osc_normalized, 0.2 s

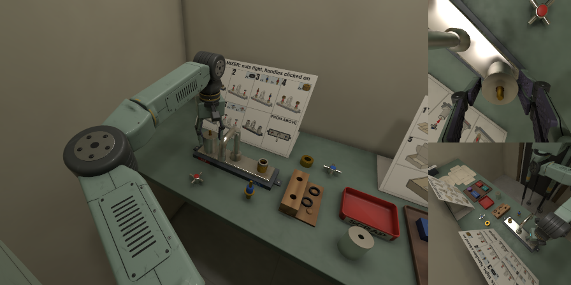R 700 344 89, 0 0 -100, -71 71 0, 59. Base. Head 31 40. Camera 229 44 523, 66 40 -64, 52 -86 0

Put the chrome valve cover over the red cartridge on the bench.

[0.000, 0.000, 0.000, 0.000, 0.000, 0.000, 0.40, 0.000, 0.000, 0.000, 0.000, 0.000]
